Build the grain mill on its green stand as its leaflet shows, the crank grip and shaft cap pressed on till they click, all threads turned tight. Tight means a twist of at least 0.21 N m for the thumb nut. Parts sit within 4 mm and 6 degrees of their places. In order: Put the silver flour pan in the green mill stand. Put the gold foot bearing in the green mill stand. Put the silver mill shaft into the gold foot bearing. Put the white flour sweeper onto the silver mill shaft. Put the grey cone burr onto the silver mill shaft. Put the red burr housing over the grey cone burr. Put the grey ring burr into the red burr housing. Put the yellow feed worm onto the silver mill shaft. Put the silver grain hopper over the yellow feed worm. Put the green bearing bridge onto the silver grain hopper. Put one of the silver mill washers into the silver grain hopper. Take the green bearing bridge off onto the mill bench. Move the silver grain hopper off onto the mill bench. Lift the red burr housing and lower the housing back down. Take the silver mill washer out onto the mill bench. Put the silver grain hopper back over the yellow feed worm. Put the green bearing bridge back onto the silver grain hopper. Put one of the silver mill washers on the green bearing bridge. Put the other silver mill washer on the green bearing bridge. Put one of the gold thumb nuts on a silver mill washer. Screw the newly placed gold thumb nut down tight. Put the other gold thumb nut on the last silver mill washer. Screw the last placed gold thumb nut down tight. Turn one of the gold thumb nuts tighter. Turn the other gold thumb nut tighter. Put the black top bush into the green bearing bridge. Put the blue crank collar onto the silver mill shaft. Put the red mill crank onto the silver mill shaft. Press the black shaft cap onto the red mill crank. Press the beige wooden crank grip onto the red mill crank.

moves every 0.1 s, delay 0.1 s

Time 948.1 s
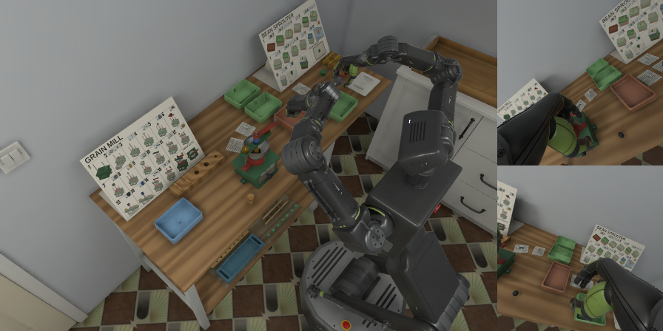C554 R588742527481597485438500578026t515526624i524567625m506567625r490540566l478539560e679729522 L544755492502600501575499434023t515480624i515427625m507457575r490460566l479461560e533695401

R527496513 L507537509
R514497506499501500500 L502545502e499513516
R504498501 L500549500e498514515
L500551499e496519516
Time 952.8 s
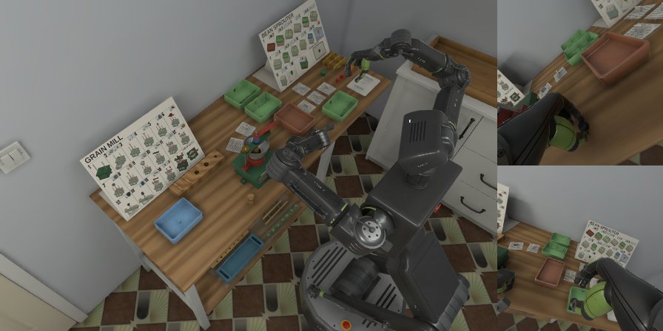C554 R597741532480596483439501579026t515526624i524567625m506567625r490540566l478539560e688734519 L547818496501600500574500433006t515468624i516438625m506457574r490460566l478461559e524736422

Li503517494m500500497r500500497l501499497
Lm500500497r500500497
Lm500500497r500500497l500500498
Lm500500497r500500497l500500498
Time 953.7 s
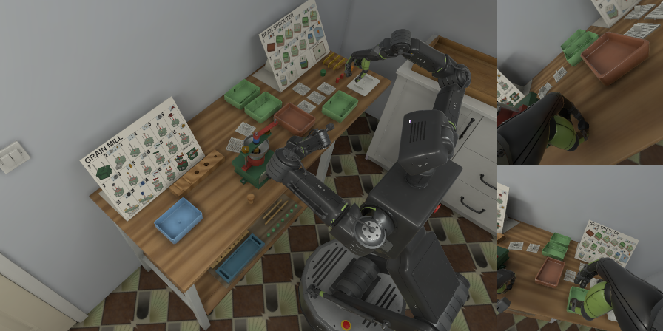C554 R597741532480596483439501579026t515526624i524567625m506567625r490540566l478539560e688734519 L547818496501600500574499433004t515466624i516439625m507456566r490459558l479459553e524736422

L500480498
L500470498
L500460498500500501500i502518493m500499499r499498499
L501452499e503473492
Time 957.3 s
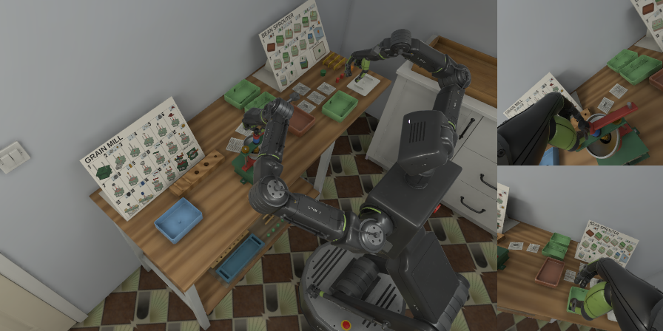C554 R597741532480596483439501579026t515526624i524567625m506567625r490540566l478539560e688734519 L503757478497600503574504433004t518466624i515438625m507455563r490457556l478458551e511715383

hold
hold
L499500498499500502500
L499501498
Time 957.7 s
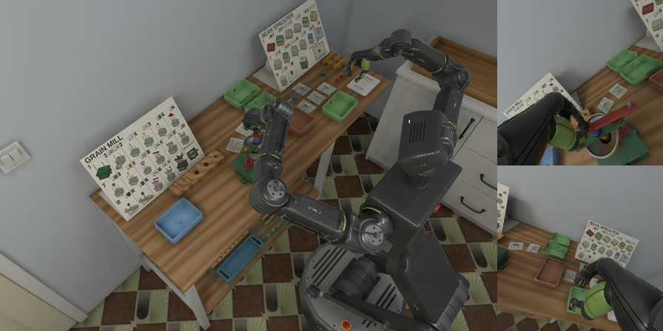C554 R597741532480596483439501579026t515526624i524567625m506567625r490540566l478539560e688734519 L503757478497600503574504433004t516466624i515438625m507455563r490457556l478458551e511715383

L500502498
L500503498
L500503498
L500503499
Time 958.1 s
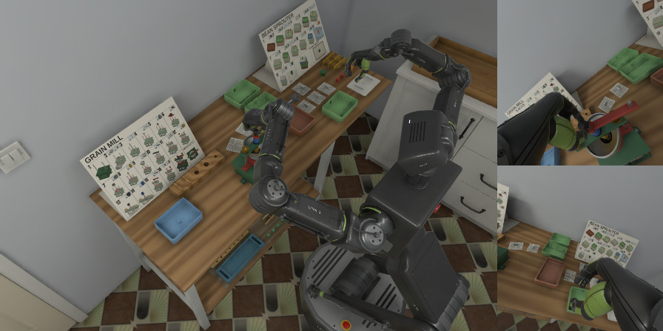C554 R597741532480596483439501579026t515526624i524567625m506567625r490540566l478539560e688734519 L503758477495600502574505433004t516466624i515438625m507455563r490457556l478458551e511715383

L500503499
hold
hold
hold
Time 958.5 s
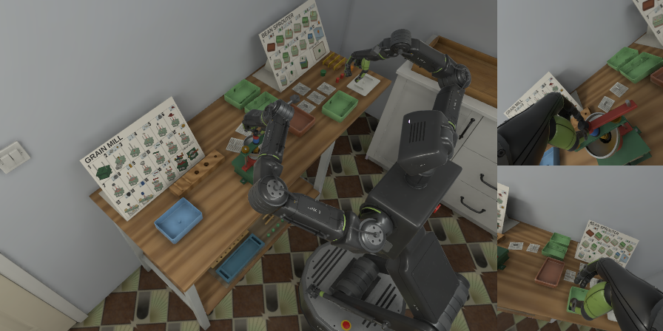C554 R597741532480596483439501579026t515526624i524567625m506567625r490540566l478539560e688734519 L503759477496600502574505433004t516466624i515438625m507455563r490457556l478458551e510716383

hold
hold
L501498498
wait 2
L500499498
hold
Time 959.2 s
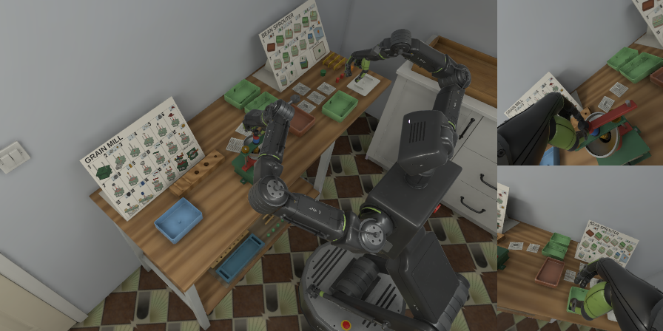C554 R597741532480596483439501579026t515526624i524567625m506567625r490540566l478539560e688734519 L503759477496600502574505433004t516466624i515438625m507455563r490457556l478458551e510716383

hold
L500501499t502480492i504521491
L500503499t502478491i504523490
L500505498i504524490
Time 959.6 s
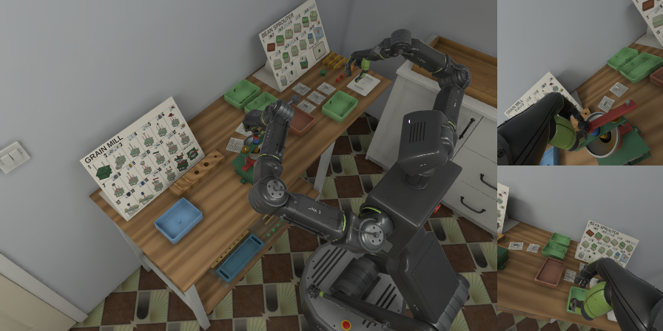C554 R597741532480596483439501579026t515526624i524567625m506567625r490540566l478539560e688734519 L503759477496600502574505433004t516466624i515438625m507455563r490457556l478458551e510716383

L500505498t502477491i504523491
L500506498
L500507498
L499507498499500500500
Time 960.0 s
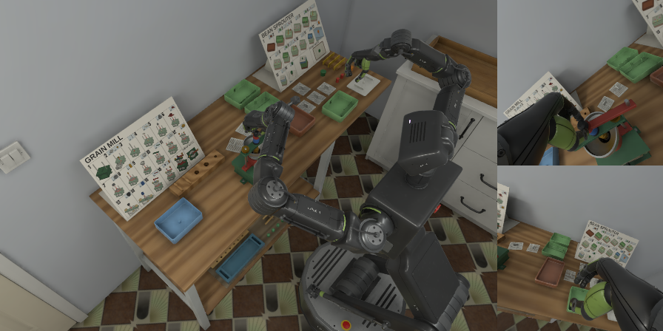C554 R597741531479596483439501579026t515526624i524567625m506567625r490540566l478539560e688734519 L503760477495600503574505433004t516465624i515438625m507455563r490457556l478458551e510716383

hold
hold
L500502498
L500498498
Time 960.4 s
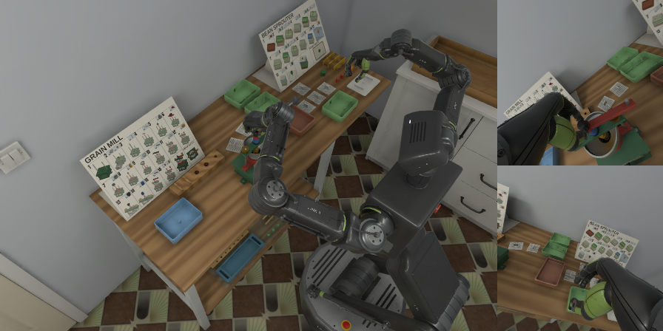C554 R597741532480596483439501579026t515526624i524567625m506567625r490540566l478539560e688734519 L503761477495600502574505433004t516465624i515438625m507455563r490457556l478458551e510717383

L499495499
L500494499
L501494498
Le502496499
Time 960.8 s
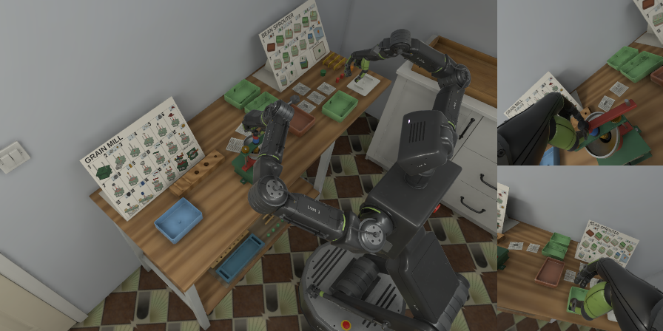C554 R597741532480596483439501579026t515526624i524567625m506567625r490540566l478539560e688734519 L503760477495600501574504433004t515466624i515438625m507455563r490457556l478458551e510716383

hold
hold
hold
L500500499500497500500
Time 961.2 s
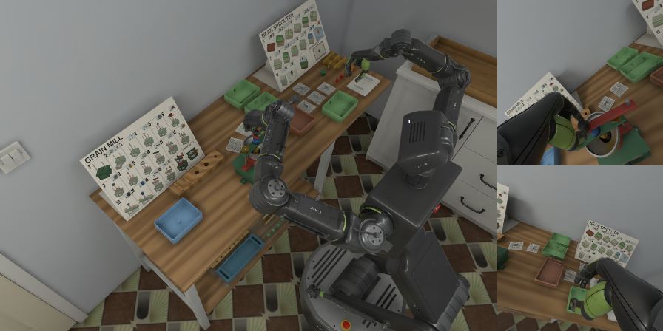C554 R597741532480596483439501579026t515526624i524567625m506567625r490540566l478539560e688734519 L503759477495600502574505433004t515466624i515438625m507455563r490457556l478458551e511715383

L500501499500495500500
L500502498500495500500
L500502498500495500500
hold
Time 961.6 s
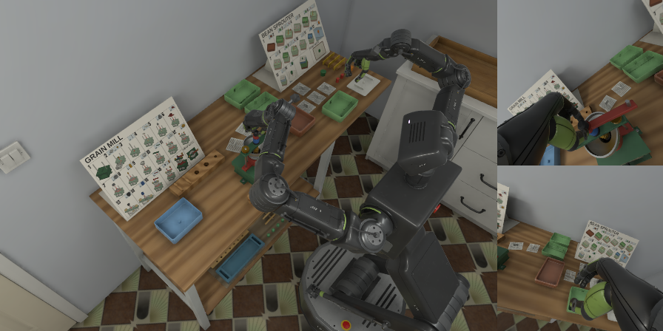C554 R597741532480596483439501579026t515526624i524567625m506567625r490540566l478539560e688734519 L503760477495600501577505437004t515466624i516438625m507455563r490457556l478458551e511715384

hold
L500499498500499500500t503483494i503518494
Lt501494498i501506498
Lt500501500i500499500
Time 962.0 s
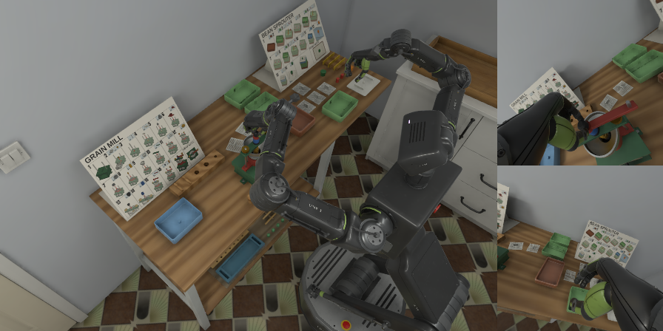C554 R597741532480596483439501579026t515526624i524567625m506567625r490540566l478539560e688734519 L503760477495600501580505440004t515466624i516438625m507455563r490457556l478458551e511715385

Lt500503500i500497500
Lt500505500i500495500
Lt500509500i499493500m500501505r500502504l500502504
Li499495500m500502507l500501503
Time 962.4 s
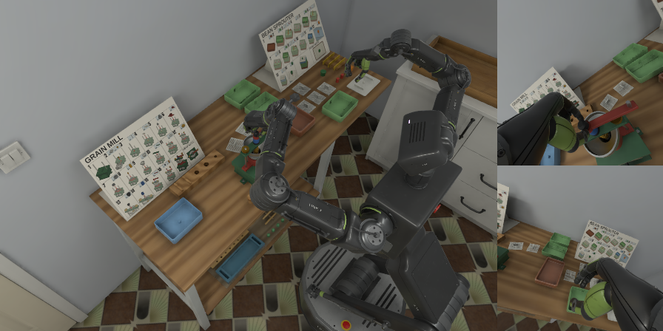C554 R597741532480596483439501579026t515526624i524567625m506567625r490540566l478539560e688734519 L503760477495600501580505440008t515468624i516435625m507455563r490457556l478458551e511715385

Lm500501509r500502507l501502505
Li500501500r500500504l501500503
Li500501500m500500502r500500504l500500503
Lm499500502l500500502
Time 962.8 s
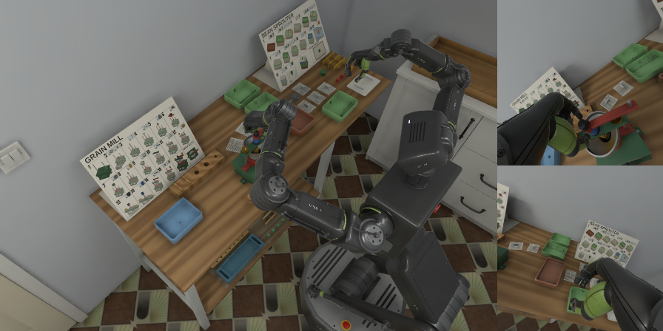C554 R597741532480596483439501579026t515526624i524567625m506567625r490540566l478539560e688734519 L503760477495600501580504440018t515476624i515429625m507457571r490459562l478460556e511715385

Lm499499502r500500502
Lm500499502r500500502l501500501
Ll501500501
L500495499r500501501
L500491499l500501501
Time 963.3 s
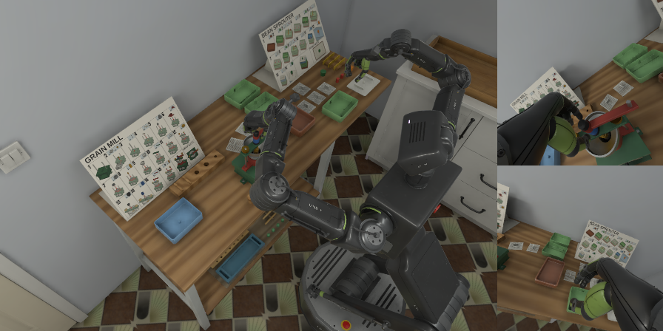C554 R597741532480596483439501579026t515526624i524567625m506567625r490540566l478539560e688734519 L503760477495600501580504440018t515477624i515430625m506456574r490459566l479460559e511715385

L500487498
L500485498
L500486498
L500488498
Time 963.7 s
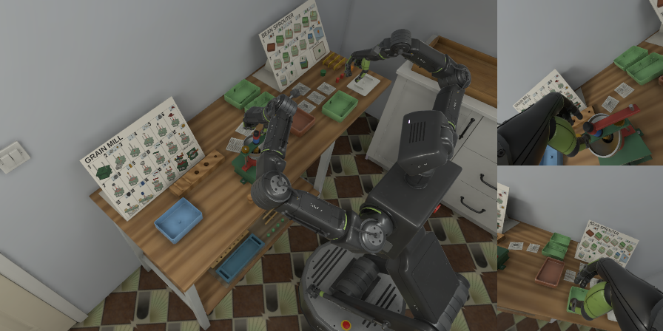C554 R597741532480596483439501579026t515526624i524567625m506567625r490540566l478539560e688734519 L503755477495600501580504440018t515477624i515430625m507456574r490460566l478461560e512713385

L500493499
L501497499
hold
L500499498
hold
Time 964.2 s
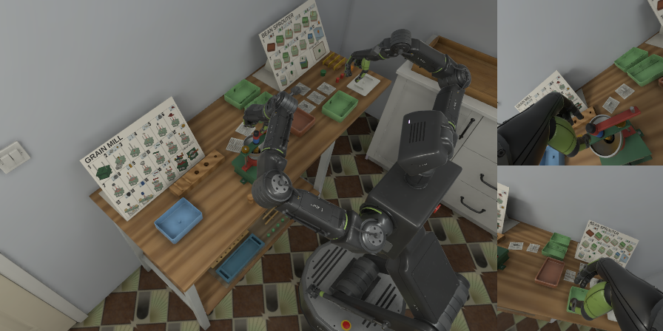C554 R597741532480596483439501579026t515526624i524567625m506567625r490540566l478539560e688734519 L503753477495600501580504440018t515477624i515430625m507456574r490460566l478461560e513712385

Lt500503501i500495501m499500504
Lt500514502i500483502m499496521
Lt500526501i503473500m498475542
Lt500529499i505473498m499451544
Lt500522497i506482497m500445526
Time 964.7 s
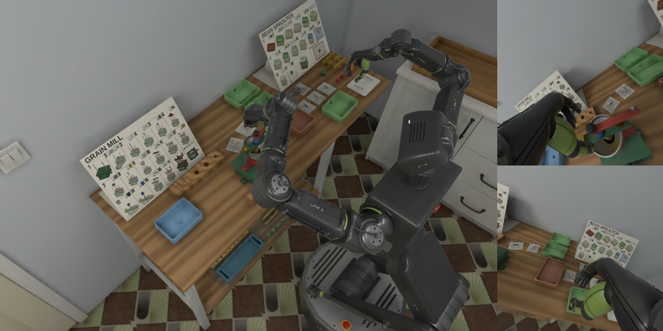C554 R597741532480596483439501579026t515526624i524567625m506567625r490540566l478539560e688734519 L503753477495600501580505440056t515496626i517407627m504443610r490460566l478461560e513712385

Li506491498m502466507
Lm502482500
hold
L500498497t500495501i501506501m500507500
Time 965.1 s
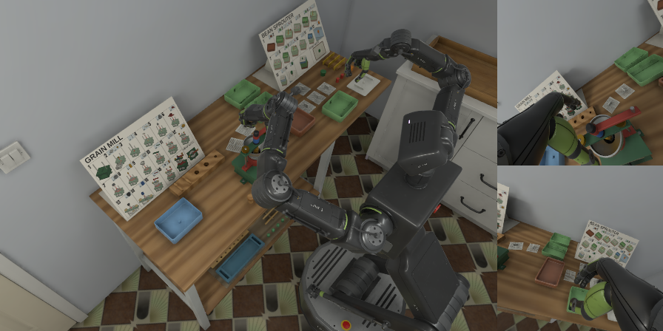C554 R597741532480596483439501579026t515526624i524567625m506567625r490540566l478539560e688734519 L503753477495600501580505440096t515512623i523395624m506397625r490460566l478461560e513712385

L498493487500501499500t500488501i500512501m500511500
L497488474500502499500t500485501i500513501m500511500e497496475
L495488461500503499500t500487500i500511500m500512500
L494490453500503498500t500488500i500511500m500512500
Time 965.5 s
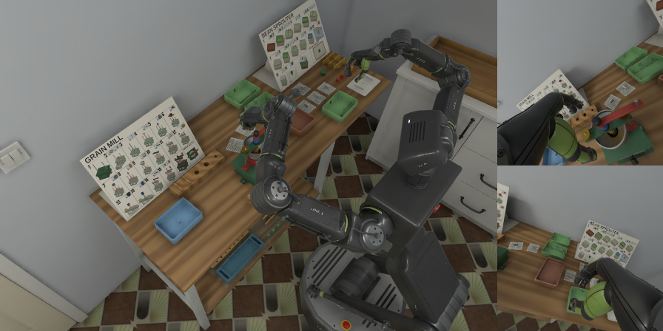C554 R597741532480596483439501579026t515526624i524567625m506567625r490540566l478539560e688734519 L502749470496600501579504438076t515499624i524408626m506406626r490460566l478461560e512711380

L493498452500503498500t500488500i500510500m500512500
L494508457499503498500t500494500i500509500m500505500
L495523467t500496500i500505500m500505500
L497535478499501499500t500498500i500501500e495519475
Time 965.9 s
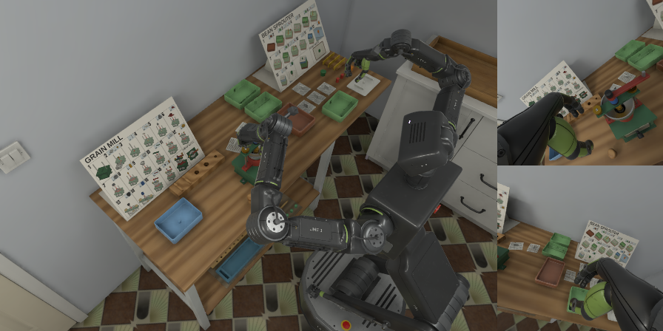C554 R597741531480596483439501579026t515526624i524567625m506567625r490540566l478539560e688734519 L500750453498600501576502435053t515487624i524419626m506419626r490460566l478461560e509716361

L498545484t501484498i499506499m500509498r500499498l501499498e496518481
L498550488500501499500t500495499i500504499m500503499r500499500l501500500e496519485
L499551490t500503500i500499500m500498500r500500501e495522489
L499551490l500500501e495523491
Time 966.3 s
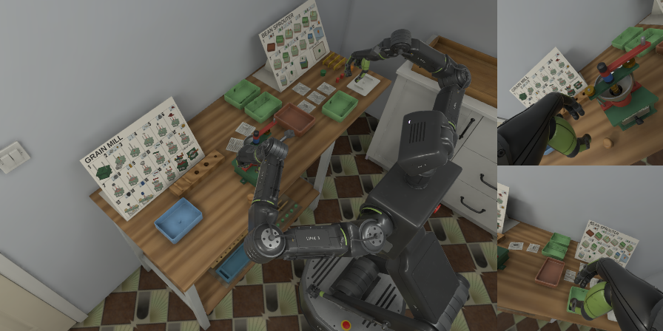C554 R597741532480596483439501579026t515526624i524567625m506567625r490540566l478539560e688734519 L499771445500600500575500434038t515478623i523425625m506425624r490459565l479461559e507724352

L499551490e496522492
L499548491500501500500e497520493
L499540492
L499531493
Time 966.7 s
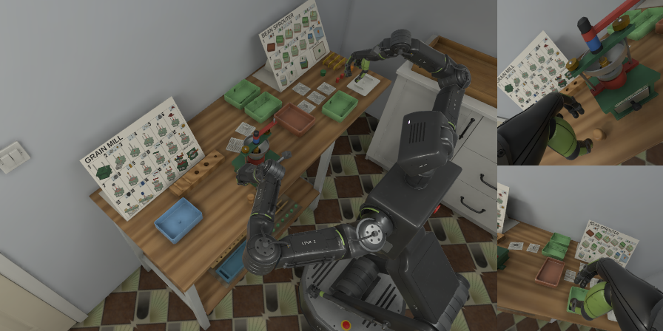C554 R597741531480596483439501579026t515526624i524567625m506567625r490540566l478539560e688734519 L498793441500600500574500433048t515485624i523421625m506422625r490460566l479461560e505734348

L500517496
L501505498
hold
hold
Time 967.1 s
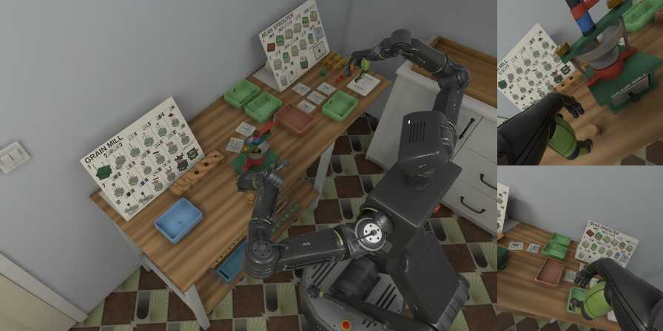C554 R597741531480596483439501579026t515526624i524567625m506567625r490540566l478539560e688734519 L498800439500600500574500433048t515485624i523421625m506422625r490460566l479461560e505738347

hold
hold
L500499500
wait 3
L500506500
L500514500
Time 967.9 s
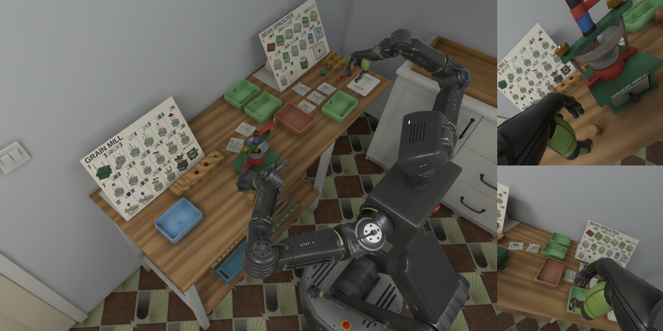C554 R597741531480596483439501579026t515526624i524567625m506567625r490540566l478539560e688734519 L498800440500600500574500433048t515485624i523421625m506422625r490460566l479461560e505738348

L500518499
L500516499
L500514499
L500512499
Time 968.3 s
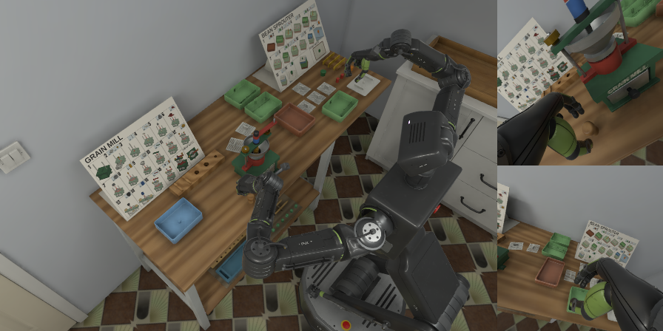C554 R597741531480596483439501579026t515526624i524567625m506567625r490540566l478539560e688734519 L498806440500600500574500433048t515485624i523421625m506422625r490460566l479461560e504741349

L501510499
L501507500
hold
hold
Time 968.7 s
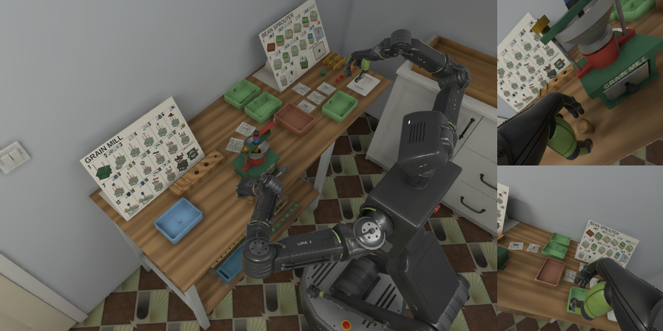C554 R597741531480596483439501579026t515526624i524567625m506567625r490540566l478539560e688734519 L498812440500600500574500433048t515485624i523421625m506422625r490460566l479461560e504743350

L501499499
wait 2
L500499499
Lt500494500i500505500m500505500
L500499498
L500499498i500505500m500505500
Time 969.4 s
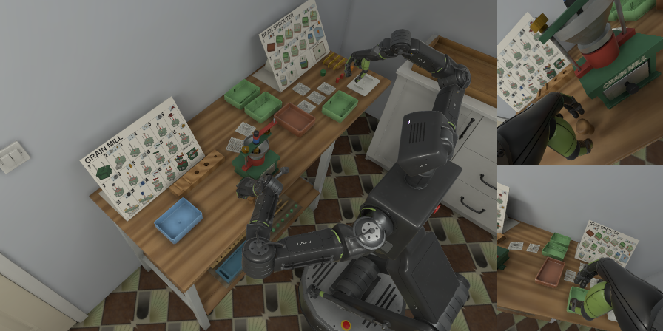C554 R597741531480596483439501579026t515526624i524567625m506567625r490540566l478539560e688734519 L498812440500600500574500433046t515484624i523422625m506423625r490460566l479461560e504743350

Lt500496500i500505500m500505500
Lt500497500i500505500m500505500
Lt500497500i500505500m500505500
Lt500497500i500505500m500505500
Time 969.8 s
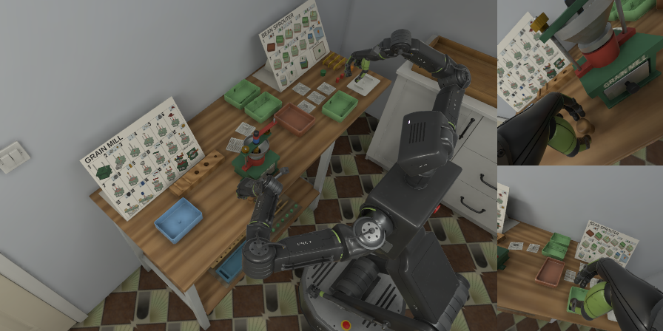C554 R597741531480596483439501579026t515526624i524567625m506567625r490540566l478539560e688734519 L498812440500600500574500433034t515478624i523429626m506429625r490460566l479461560e504743349

Lt500496500i500505500m500505500
Lt500496500i500505500m500505500
Lt500501500i500501500m500505500
Lt500496499i500503499m500501499r500500499
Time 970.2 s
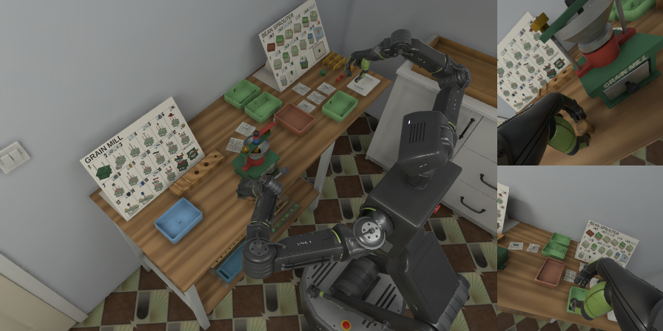C554 R597741531480596483439501579026t515526624i524567625m506567625r490540566l478539560e688734519 L498812440500600500574500433025t515475624i524435626m506435625r490460566l479461560e504743349

Lt501487497i499506498m500504498r500500497l500500498
Lt501484496i499507498m500504498
Lm500505498r500500497l501500497
Lt501486497i499508498m500506498r500500497
